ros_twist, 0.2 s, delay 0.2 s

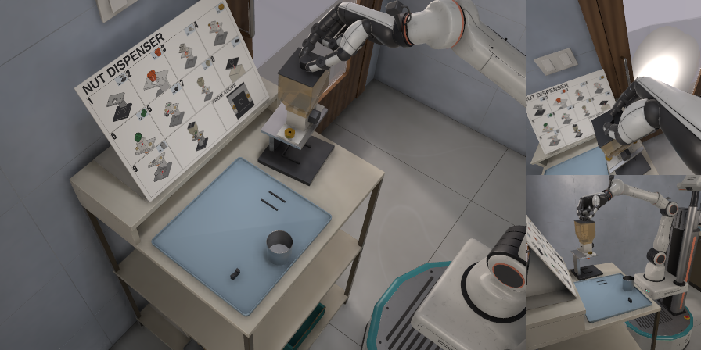R 620 92 328, 42 63 -65, 84 -54 3, 8, tips 23 46 176, 22 87 178, 10 64 89, -15 61 79, -31 59 72. Camera 114 838 1138, 38 -45 -81, -76 -65 0

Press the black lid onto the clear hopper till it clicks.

twist: {linear: {x: 0.000, y: 0.001, z: -0.026}, angular: {x: 0.00, y: 0.00, z: 0.00}}
gripper: {position: 0.000}
thumb: {thumb_x: -0.001, thumb_y: 0.026, thumb_z: -0.010}
index: {index_x: 0.003, index_y: -0.022, index_z: -0.010}
middle: {middle_x: 0.000, middle_y: 0.000, middle_z: 0.000}
ring: {ring_x: 0.000, ring_y: 0.000, ring_z: 0.000}
little: {little_x: 0.000, little_y: 0.000, little_z: 0.000}
